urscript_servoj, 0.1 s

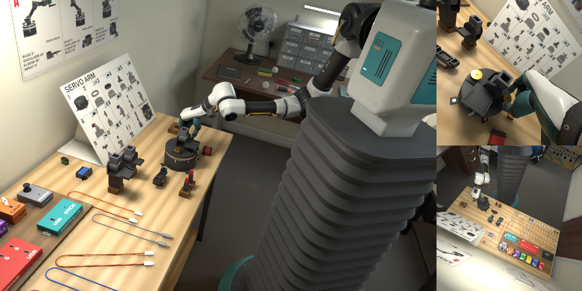R joints -7 19 96 -3 -58 36, 408 -391 96, 0 -3 -100, 89 -46 2, 10, tips 14 29 125, 16 62 126, 7 45 69, -10 42 62, -21 40 56. Torso joints 450. Base. Camera 687 617 758, -32 -77 -55, -95 27 17
servoj([-0.1186, 0.3398, 1.6825, -0.0577, -1.0069, 0.6198])
rq_move(229)
set_thumb([0.014, 0.029, 0.125])
set_index([0.016, 0.062, 0.126])
set_middle([0.007, 0.045, 0.069])
set_ring([-0.010, 0.042, 0.062])
set_little([-0.021, 0.040, 0.056])
set_torso([0.450])
set_base([0.000, 0.000, 0.0000])

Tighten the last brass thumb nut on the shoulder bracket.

servoj([-0.1189, 0.3393, 1.6835, -0.0588, -1.0077, 0.6208])
rq_move(224)
set_thumb([0.016, 0.025, 0.125])
set_index([0.015, 0.065, 0.126])
set_base([0.000, 0.000, -0.0007])
